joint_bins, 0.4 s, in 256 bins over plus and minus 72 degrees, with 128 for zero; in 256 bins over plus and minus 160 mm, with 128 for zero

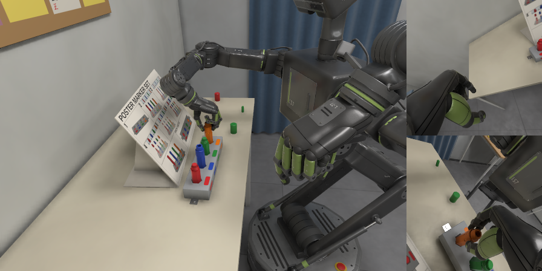R joints 100 22 -96 83 131 -108 -120, 397 -97 107, 0 0 -100, -100 -8 0, 21, tips 15 29 124, 24 64 126, 6 65 125, -10 40 64, -21 39 57. L joints 130 88 -79 108 98 -102 18, 340 431 300, 0 0 -100, -100 9 0, 27, tips 15 -17 125, 15 -75 125, 6 -44 74, -10 -41 66, -21 -39 59. Torso joints 278. Base. Camera 544 728 599, -13 -84 -53, -98 20 -8

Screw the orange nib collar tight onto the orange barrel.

129 148 127 141 136 163 181 15 128 128 128 128 126 128 128 127 128 128 128 125 128 129 126 128 128 128 128 128 128 128 72 128 128 128 128 128 128 128 128 128 128 128 128 128 128 128 129 128 128 128
